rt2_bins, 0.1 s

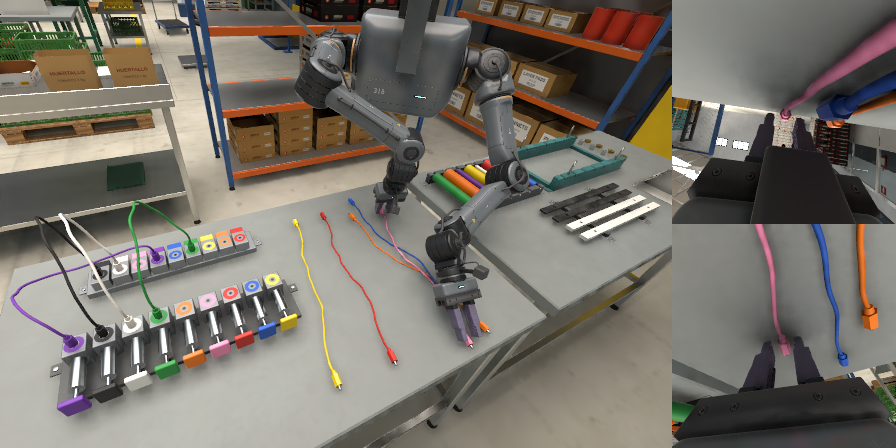R 291 15 24, -32 -13 -94, 39 -92 0, 28. L 709 264 26, 70 42 -57, -51 86 0, 28. Base. Camera 1172 6 678, -75 -12 -65, -22 97 7

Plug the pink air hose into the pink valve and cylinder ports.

0 128 128 126 128 128 128 178 128 128 127 128 128 128 178 128 128 128
